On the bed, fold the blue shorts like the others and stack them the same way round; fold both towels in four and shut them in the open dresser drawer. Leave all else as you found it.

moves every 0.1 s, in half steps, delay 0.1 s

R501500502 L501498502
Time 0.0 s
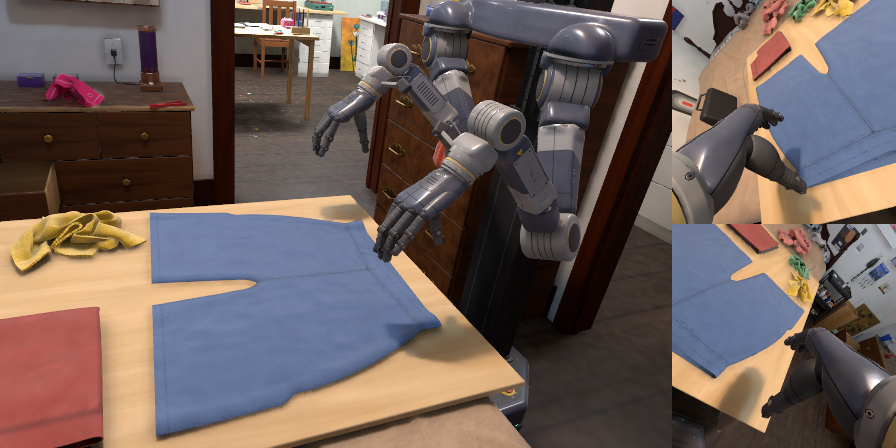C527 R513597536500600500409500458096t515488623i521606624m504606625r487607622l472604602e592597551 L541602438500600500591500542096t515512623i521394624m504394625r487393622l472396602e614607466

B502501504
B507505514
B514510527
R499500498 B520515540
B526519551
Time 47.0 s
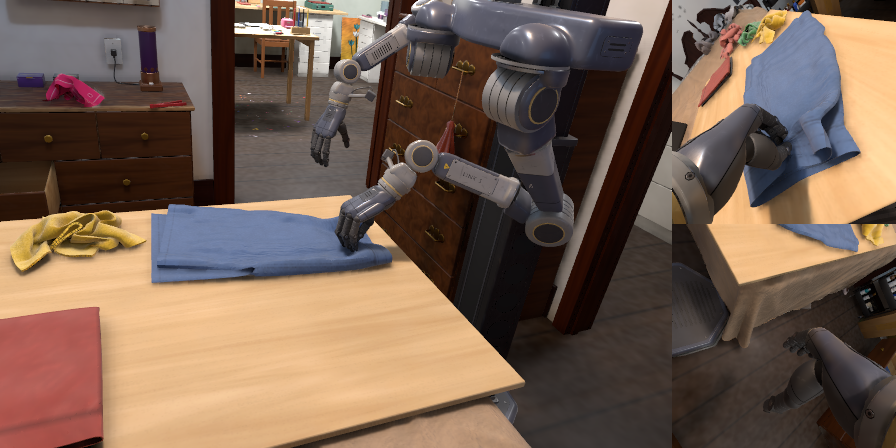C527 R511625611522594526439534428090t514494624i521599625m504599625r487600622l472599605e571526647 L522635494497600499596503529000t517454621i522441624m504442624r488444622l473442610e622608487

L502506499
Li498517493
Lt502476487r500501500
Li498518493
hold
Lm500508497
Lt502475486r500501499
L500502500
L500494500r500501500l500501500
L499484498r500501500
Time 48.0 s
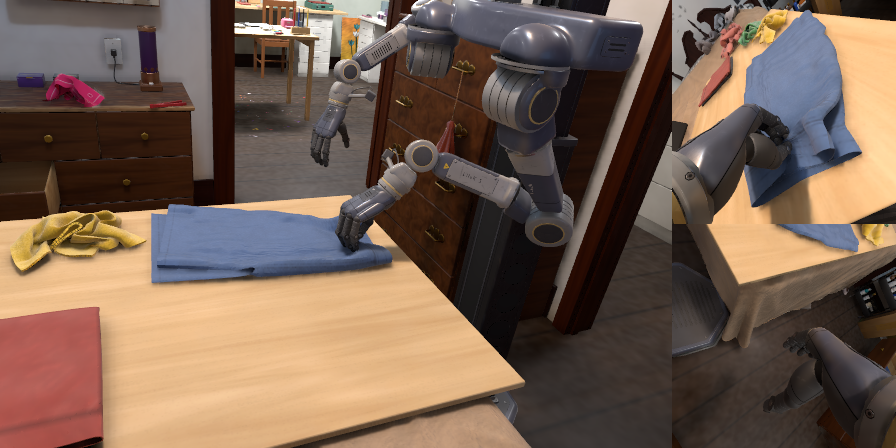C527 R511626611522594526439534428090t514494624i521599625m504599625r487600622l472599605e571527647 L522634494497600499596503529000t517454621i523442625m504443624r488445621l473444610e621608487

L497474497
L499468498
L497468497r500501500
L497472497
L499476498
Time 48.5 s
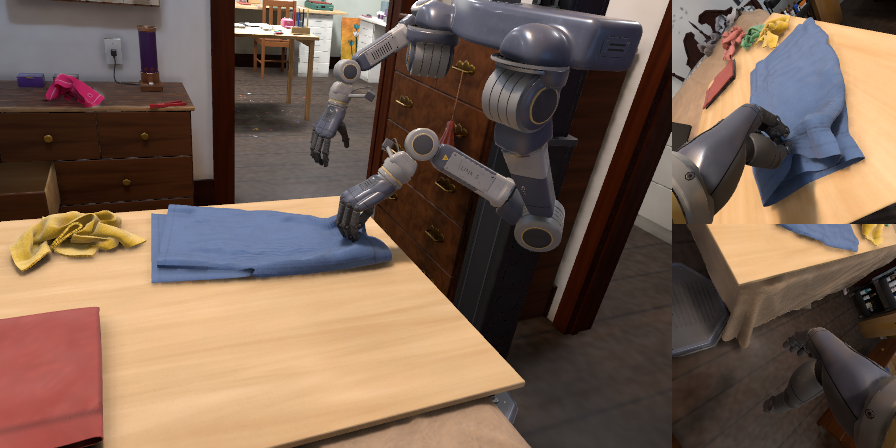C527 R510625611522594526439534428090t514494624i521599625m504599625r487600622l472599605e571526647 L521627494497600499596503529000t517453621i523441625m504443624r487446622l473444610e615612485

L500484497
L502492499
L502498499
hold
hold
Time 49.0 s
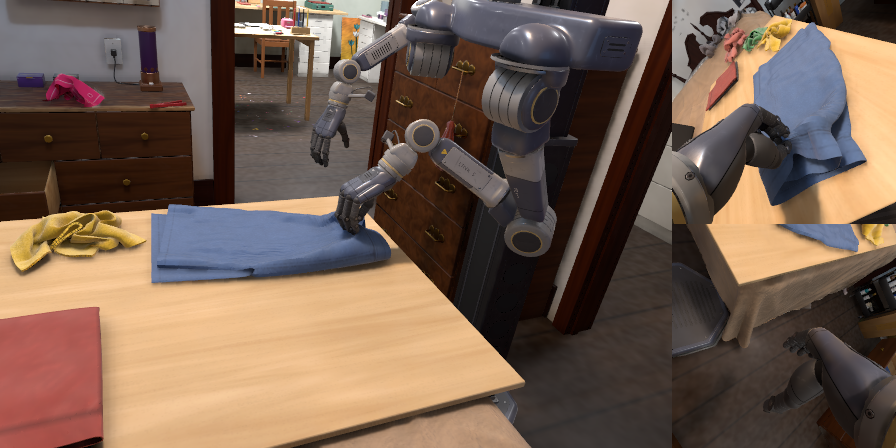C527 R510625611522594526439534428090t514494624i521599625m504599625r487600622l472599605e571526647 L520624494497600499596503529000t517453621i523441625m504443624r487446622l473444610e612613484

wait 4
L504506499
L506512498
L506514498
L506516500
L507518499
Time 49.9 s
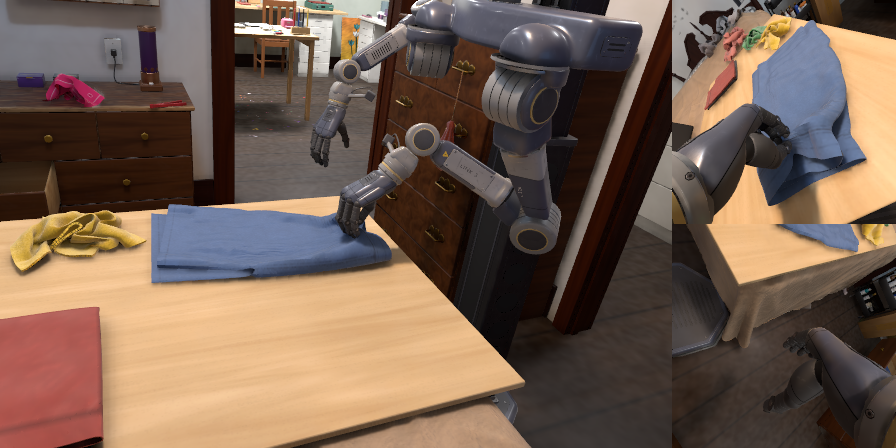C527 R510625611522594526439534428090t514494624i521599625m504599625r487600622l472599605e571526647 L521627494498600499596503529000t517453621i523441625m504443624r487446622l473444610e616611485

L510520499
L511518501
L514514501
L514510501
L515506503
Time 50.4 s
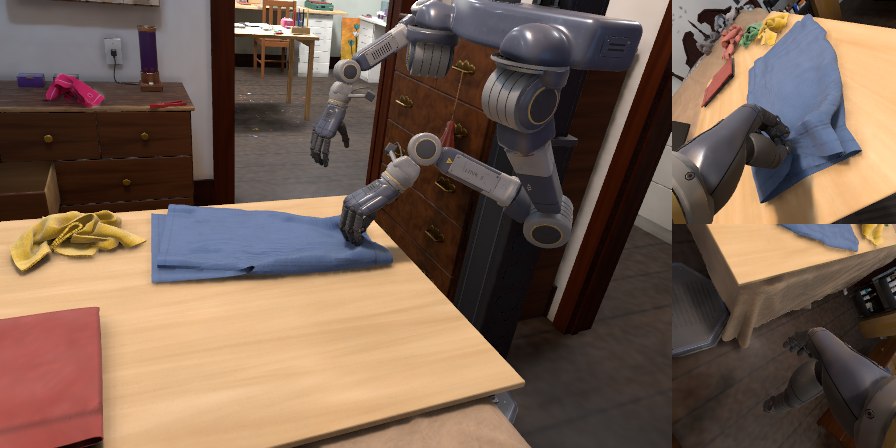C527 R510626611522594526439534428090t514494624i521599625m504599625r487600622l472599605e571526647 L523631494497600499596503529000t517453621i523441625m504443624r487446622l473444610e622608486

L518504503
L521504503
L522502504
L521500506
L520502504
